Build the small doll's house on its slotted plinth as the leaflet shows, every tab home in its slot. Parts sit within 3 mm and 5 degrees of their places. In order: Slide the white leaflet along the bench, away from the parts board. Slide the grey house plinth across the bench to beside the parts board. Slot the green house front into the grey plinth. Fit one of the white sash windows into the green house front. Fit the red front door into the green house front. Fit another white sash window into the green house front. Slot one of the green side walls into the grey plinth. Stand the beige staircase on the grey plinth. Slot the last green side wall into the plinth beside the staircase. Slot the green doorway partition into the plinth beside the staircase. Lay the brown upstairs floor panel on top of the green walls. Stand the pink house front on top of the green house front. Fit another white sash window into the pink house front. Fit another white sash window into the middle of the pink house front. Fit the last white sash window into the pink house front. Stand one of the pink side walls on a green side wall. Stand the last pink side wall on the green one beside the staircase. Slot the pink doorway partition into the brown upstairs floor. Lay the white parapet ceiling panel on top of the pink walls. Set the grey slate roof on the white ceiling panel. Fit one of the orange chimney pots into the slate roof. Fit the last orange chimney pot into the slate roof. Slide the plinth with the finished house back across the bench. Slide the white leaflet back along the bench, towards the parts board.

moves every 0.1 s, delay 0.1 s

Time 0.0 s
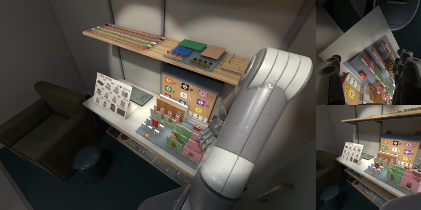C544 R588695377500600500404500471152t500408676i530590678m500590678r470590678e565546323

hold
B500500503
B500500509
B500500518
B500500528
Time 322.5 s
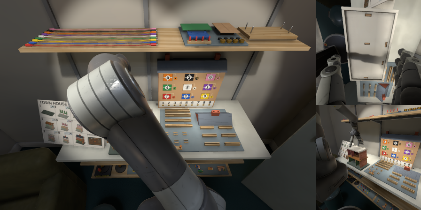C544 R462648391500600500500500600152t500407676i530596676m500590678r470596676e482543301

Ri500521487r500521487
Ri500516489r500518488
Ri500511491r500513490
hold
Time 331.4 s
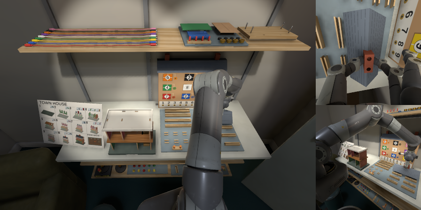C544 R607693439499598522499478598017t500477675i530601674m500518678r470605672e548579359

R474456485502499500500i500497501
R471457484502499500500i500496501
R468460483502500501500
R465463483
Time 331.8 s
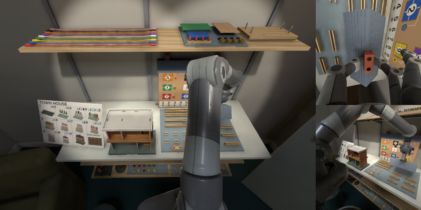C544 R596673432499596527498473596017t500477675i530597675m500518678r470605672e537561349

R463466483501500501500
R461468483
R459468483499500501500
R458470485499500502500
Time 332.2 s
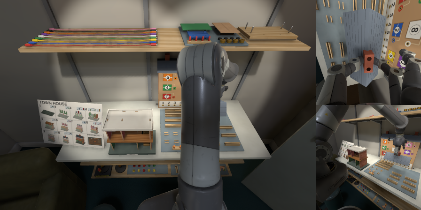C544 R580658425498596529499470596017t500477675i530594676m500518678r470605672e528546334

R457472486498500502500e481483471
R456473487
R454474488497500501500
R454475488496500501500
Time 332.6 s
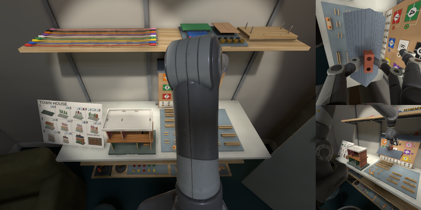C544 R560645418497596528500472596017t500477675i530594676m500518678r470605672e520537320

R454477489496500501500
R452479488496500501500
R450482487496500500500
R450484487496500500500
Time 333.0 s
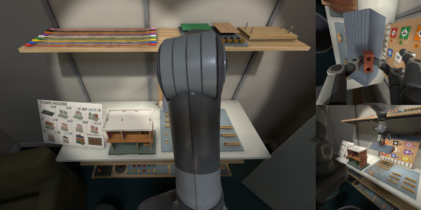C544 R539635413495597524500476597017t500477675i530594676m500518678r470605672e516533308

R450488487496500500500e490497486
R450491486496500500500
R449494484496499499500
R450496483497499499500
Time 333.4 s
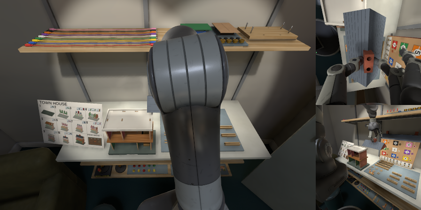C544 R517630407496598518500482598017t500477675i530594676m500518678r470605672e512531301

R450498482497500499500
R451500481498500499500
R451502480499500499500
R452504477499500499500
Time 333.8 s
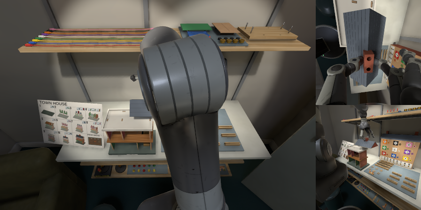C544 R495629399498599515500485599017t500477675i530594676m500518678r470605672e510530296

R454506476
R455508476e489501490
R461509478501500500500
R469510481
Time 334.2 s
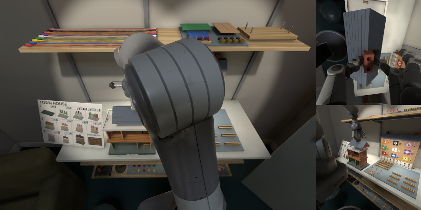C544 R473632389499599514500486599017t500477675i530594676m500518678r470605672e506530291

R484511489501500500500
R496511497
R500506500
hold
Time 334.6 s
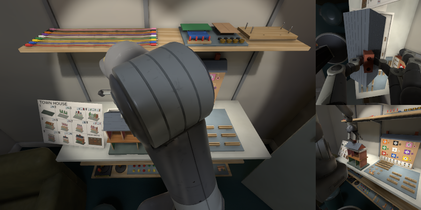C544 R465637383500599516500484599017t500477675i530594676m500518678r470605672e503531290

hold
hold
Rt500523490m500467483
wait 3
R498500505498500499500
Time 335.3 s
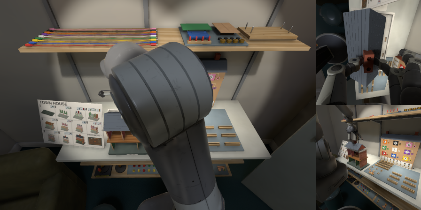C544 R465637384500599516500484599017t500477675i530594676m500518678r470605672e503531290

R496500511496500498500
R495500514496500498500
R496500514496501498500
R496499512496501499500
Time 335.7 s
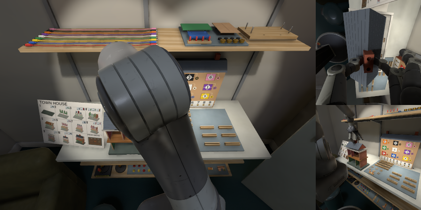C544 R463637388502599510500490599017t500477675i530594676m500518678r470605672e495535296

R496501511497500499500
R498504507498500499500
R499506502
R498504500
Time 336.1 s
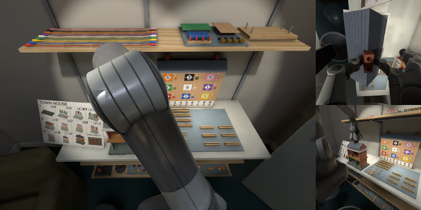C544 R462638392504600506500494600017t500477675i530594676m500518678r470605672e491538300

R497501499
R498500499500500501500
R500501500500500502500
R503502500500500503500
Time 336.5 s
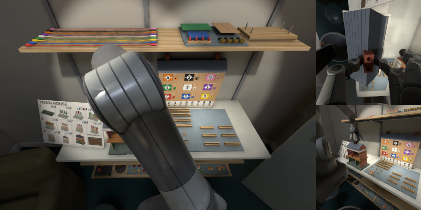C544 R461640392503600506500494600017t500477675i530594676m500518678r470605672e491538300

R503503500500500503500
R503502502
R502500503
R501500504501500500500
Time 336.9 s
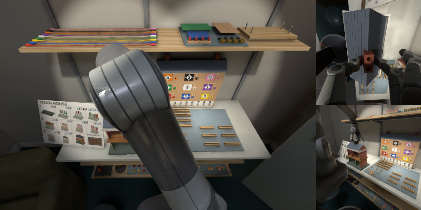C544 R462641392500600506501494600017t500477675i530594676m500518677r470605672e492537301

hold
R500501500503500500500
R500503498504500500500
R500503497505500500500
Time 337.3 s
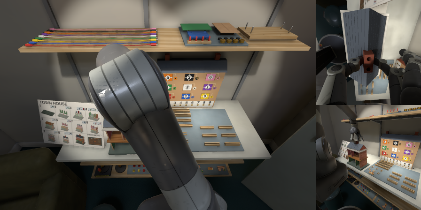C544 R462641393500600508501492600017t500477675i530594676m500517677r470605672e492537300

R500503497505500500500
R500503496504500500500
R500503496503500500500
hold
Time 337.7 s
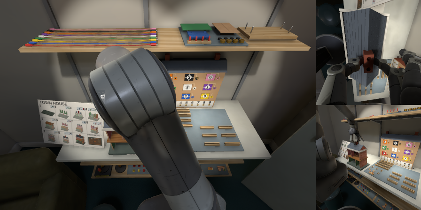C544 R462643391500599515500485599017t500477675i530594676m500517677r470605672e494535296

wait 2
R500502499
R500503499
hold
R500503500500500499500
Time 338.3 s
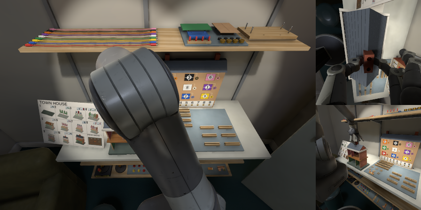C544 R462643391500599516501484599017t500477675i530594676m500518677r470605672e494535295

R500502500
R501501500
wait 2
Rt500512496m500482494
Rt500499500m500499500
R500501500t500498500m500501500
R500500500t500497500m500502500
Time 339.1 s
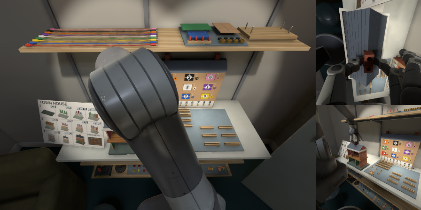C544 R462643391500599517500483599019t500476675i530594676m500518678r470605672e494535295

R500494500t500497500m500503499
R500488499t500492500i500509496m500509500r500506496
R501482499i500516492m500509500r500511493
R503480500t500503500i500529482m500500501r500519485
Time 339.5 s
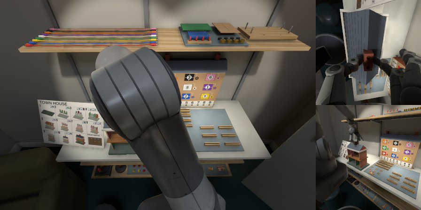C544 R462640391501599516500484599027t500472675i530596675m500523678r470606672e495534294

R518485498497500501500t500507499i500521486m500490498r500513489
R535492496495500502500t500502500i500514489m500497500r500510491
R548499499494500502500t500504501m500498500
R551506502494500502500t500507499i500500499m500490497r500505496
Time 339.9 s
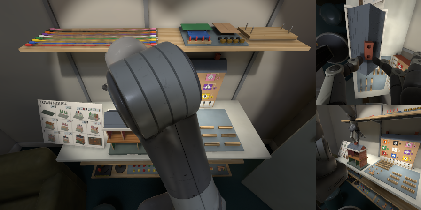C544 R473634390498599512501488599025t500473675i530623659m500521677r470618662e505531294

R550514503496500502500t500502500i500502498m500500501r500506495e509499507
R549520502497500503500t500504499i500501499m500493498r500504496
R544527499498500503500t500499501i500505496m500505502r500503497
R540533497499500503500m500504501r500502498
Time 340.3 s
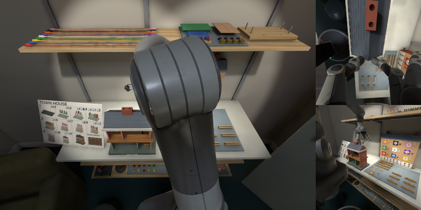C544 R492640390495600506501494600018t500477675i530621660m500518677r470623659e508531296

R534538495500500502500
R530542493501500502500i500501499r500505496
R527544492501500503500
R525545491501500503500r500503498
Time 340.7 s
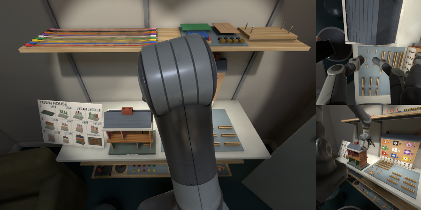C544 R508657388490599505501495600022t500476676i530625657m500521678r470622659e509532303

R523546490501499503500
R522546490501499503500
R522547490501500503500e503515533
R521547490501500503500
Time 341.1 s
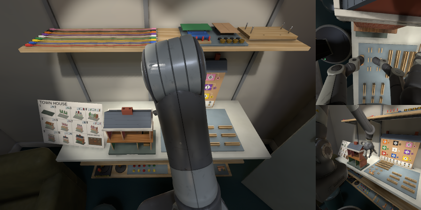C544 R518677384485599506500494600022t500476676i530625657m500522678r470624658e510537315

R520546490501500503500
R519543490501500503500
R515534492501499502500
R510523495500499502500
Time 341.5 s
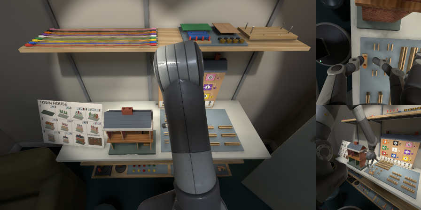C544 R528700379481598507500493600022t500476676i530624657m500522678r470624658e517547334

R504511497500500501500
R501503499
hold
hold
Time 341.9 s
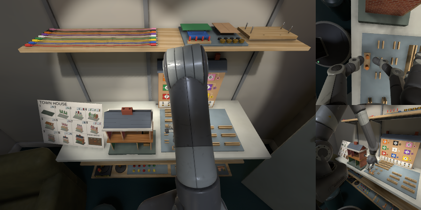C544 R530705378479598507499493600022t500476676i530624657m500522678r470624658e520549337

hold
hold
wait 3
R500509501
R500519501
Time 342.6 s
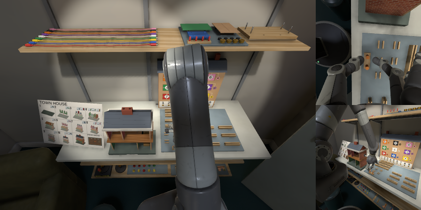C544 R530705378479598507499493600022t500476676i530625657m500522678r470624658e520549337

R500521501
R500517500e503511512
R500509499e501507507
R500502500e501502502
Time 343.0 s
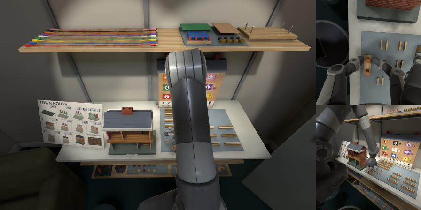C544 R530713378479598506499493600022t500476676i530624657m500522678r470624658e521554343

Re501500500
Rt500505500m500496500
Rm500495500
Rt500505500m500495500
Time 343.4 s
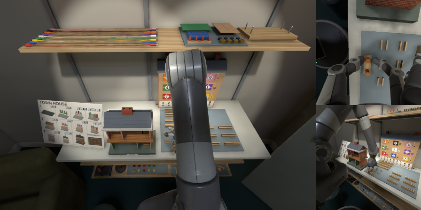C544 R530713378479598507499493600017t500479676i530625657m500519678r470624658e522555343

Rt500505500m500495500
Rt500505500m500495500
Rt500506500m500495500
Rt500506500m500494500
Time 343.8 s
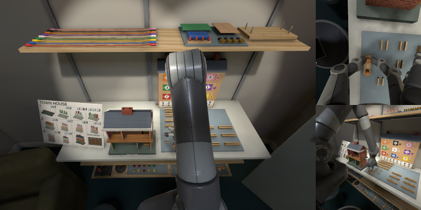C544 R530713378479598507499493600009t500482676i530625657m500515678r470624658e522555343

Rt500504498i500499501m500494497r500500499
Rt500508496i500495504m500487494r500497503
Rt500512494i500493506m500482491r500493506
Rt500510495i500493506m500486493r500492506
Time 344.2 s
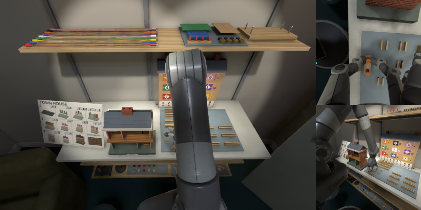C544 R530713378479598507499493600006t500484676i530622660m500513678r470620661e521554343

Rt500506497i500492506m500491496r500491507
Rt500504498i500492506m500493497r500493505
Ri500492506r500494504
Ri500492505r500497502
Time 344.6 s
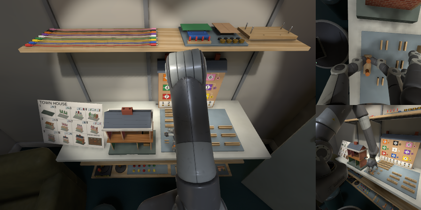C544 R530713378479598507499493600006t500484676i530613667m500513678r470611668e521554343

R500499500r500497502
R500493500i500497502r500497502
R499484500i500496502
R496473500
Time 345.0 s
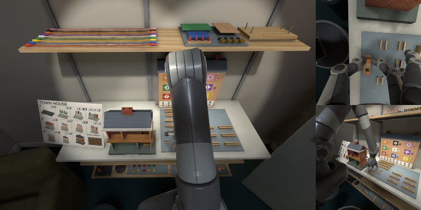C544 R530711378479598507499493600006t500484676i530606671m500513678r470607671e521554342

R492465501499499500500
R488458502t500506498i500497501m500492497
R486455503498499500500t500507498i500496502m500490496r500499501
R484454502t500508497i500495502m500488495
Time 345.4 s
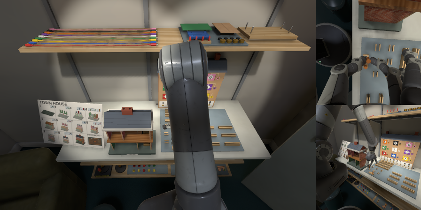C544 R526694379479598506498493600006t500484676i530601673m500513678r470606671e517544330

R483454503498499500500t500509497i500495502m500487495r500499500e490482464
R482455504498499499500t500510496m500485494r500502499
R481455504498498499500t500511496i500498501m500483493
R480455504498498500500
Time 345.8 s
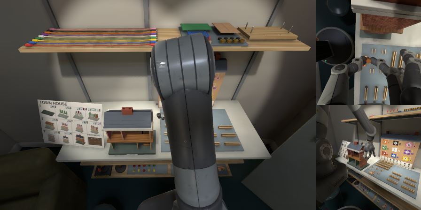C544 R518674380480598504497496600006t500484676i530596676m500513678r470604673e513535314

R479456504498499500500
R477457505498499500500
R476457505498499500500
R474459505498499500500
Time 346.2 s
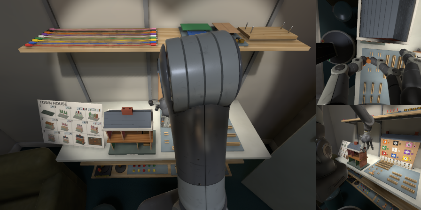C544 R509654382480598501495498600005t500484676i530595676m500513678r470606672e516530301

R471461506499498500500
R468464508
R465466509501499500500
R462472509502499500500
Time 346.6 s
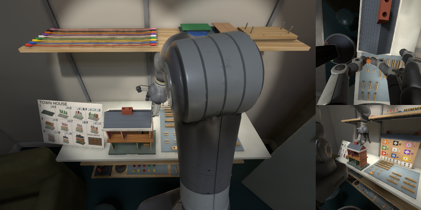C544 R495637385480598500494498600005t500484676i530595676m500513678r470606671e518528295

R459476509504499501500t500509496i500499500m500486494
R456482508506499501500t500507497m500488495
R455487506508499501500t500504498m500493497r500501499
R455497504510500502500i500501500r500502499
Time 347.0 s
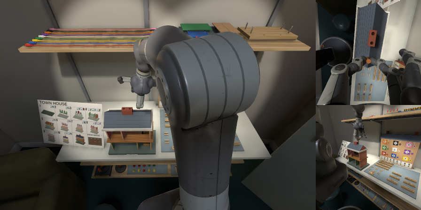C544 R474626389480598509492489599006t500484676i530594676m500513678r470606672e515528293

R458506502510500503500t500506498m500491497
R468510500509500502500t500507498m500489496
R479510499507500502500t500508497m500487495
R490506499t500509496m500486494
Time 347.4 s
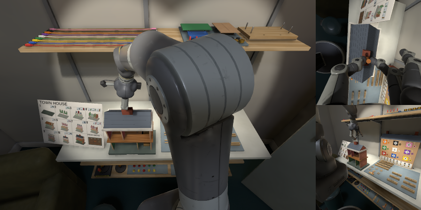C544 R460629390478595520492477597006t500484676i530595676m500513678r470606672e513528292

Rt500510496i500499500m500484493
Rt500507498m500489496
Rt500504498m500493497
Ri500502499
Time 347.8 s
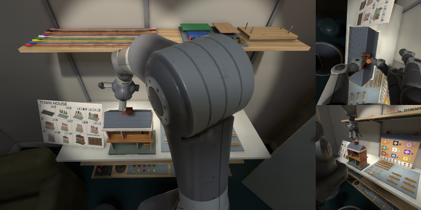C544 R458630390477595522493476597006t500484676i530594676m500513678r470606672e513528291

Rr500503498
Ri500503499
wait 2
R501503500
R501507500
